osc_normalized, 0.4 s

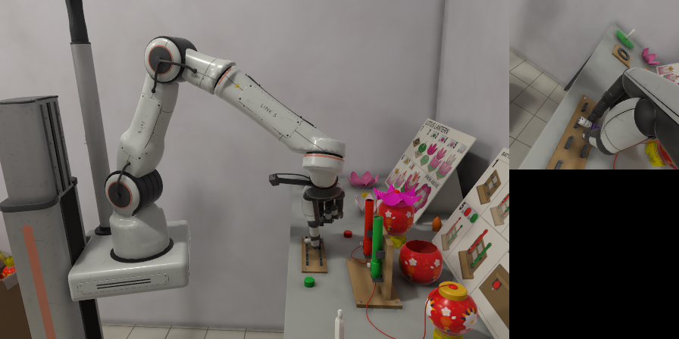R 526 -108 836, 2 -1 -100, 27 96 0, 0, tips 22 51 177, 23 81 178, 9 62 98, -14 57 88, -30 57 79. Camera 247 -995 1285, 14 96 -26, 99 -15 -5

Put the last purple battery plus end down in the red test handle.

[0.151, -0.076, 0.387, -0.070, -0.413, 0.068, 1.00, 0.000, 0.007, 0.001, 0.000, 0.000, 0.000, 0.001, 0.003, -0.029, 0.002, 0.011, -0.030, -0.006, 0.012, -0.030]
